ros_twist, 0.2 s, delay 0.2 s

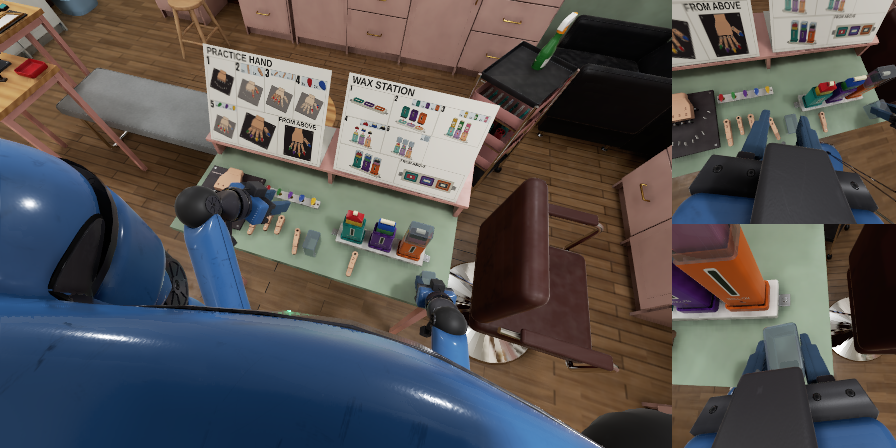R 399 -170 48, 63 11 -77, 16 -99 0, 45. L 396 271 301, 62 -25 -74, -37 -93 0, 40. Base. Camera 90 20 902, 43 14 -89, 31 -95 0

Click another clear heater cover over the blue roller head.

right_twist: {linear: {x: 0.002, y: 0.007, z: 0.223}, angular: {x: 0.00, y: 0.00, z: 0.17}}
right_gripper: {position: 0.035}
left_twist: {linear: {x: 0.000, y: 0.000, z: 0.000}, angular: {x: 0.00, y: 0.00, z: 0.00}}
left_gripper: {position: 0.040}
cmd_vel: {linear: {x: 0.000, y: 0.000}, angular: {z: 0.00}}
